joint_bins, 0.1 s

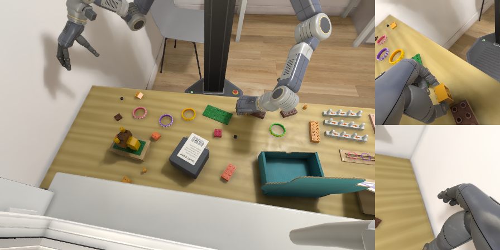R joints 81 44 -41 103 25 -93 22, 409 -546 1029, 10 0 -99, 68 -73 7, 96, tips 15 -12 123, 21 106 124, 4 106 125, -13 107 122, -28 104 102. L joints 25 53 -74 47 89 -87 -96, 469 116 788, -13 6 -99, 42 91 0, 15, tips 15 -27 124, 15 -69 125, 6 -44 73, -10 -40 65, -21 -39 58. Torso joints 616. Base. Camera 967 -60 1521, -49 -9 -87, -7 100 -7

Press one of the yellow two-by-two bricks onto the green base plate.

128 128 128 128 128 128 128 255 128 128 128 128 128 128 128 128 128 128 128 128 128 128 128 128 128 128 128 128 128 128 0 128 128 128 129 129 128 128 128 127 128 128 127 128 128 128 128 128 128 128
